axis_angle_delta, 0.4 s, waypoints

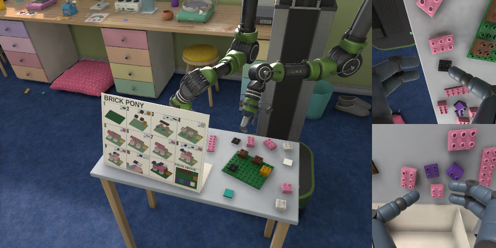R 406 -417 77, 1 1 -100, -5 100 1, 43, tips 0 -30 129, 12 29 131, -12 30 131. L 338 -151 69, -1 0 -100, 97 -25 -1, 42, tips 0 30 129, 12 -29 130, -12 -29 131. Base. Camera 1244 -96 848, -72 -26 -65, -30 95 -5

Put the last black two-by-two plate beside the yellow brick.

right position: -3.1 -6.6 1.2; rotation: -0.01 0.02 -1.00 18.3; thumb: 0.0 0.0 0.0; index: 0.0 0.0 0.0; middle: 0.0 0.0 0.0
left position: 1.9 -4.2 -2.0; rotation: -0.88 -0.47 -0.07 0.3; gripper: 4.3; thumb: 0.0 0.0 0.0; index: 0.0 0.0 0.0; middle: 0.0 0.1 0.0
base: 0.0 0.0 0.0
